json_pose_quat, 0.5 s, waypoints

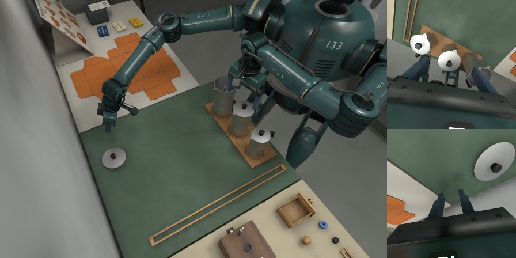R 600 -510 849, 23 -24 -94, 73 69 0, 35. L 289 -110 1018, 0 -1 -100, -16 -99 1, 103. Base. Camera 864 123 1674, -45 -35 -82, -61 79 0
{"right": {"position": [0.600, -0.510, 0.849], "rotation": [0.158, 0.390, 0.905, -0.066], "gripper": 0.035}, "left": {"position": [0.289, -0.110, 1.018], "rotation": [0.004, 0.997, -0.080, 0.000], "gripper": 0.103}, "base": [0.000, 0.000, 0.000]}

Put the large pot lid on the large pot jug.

{"right": {"position": [0.599, -0.510, 0.849], "rotation": [0.158, 0.390, 0.905, -0.067]}, "left": {"rotation": [0.003, 0.997, -0.080, 0.000]}, "base": [0.000, 0.000, 0.129]}
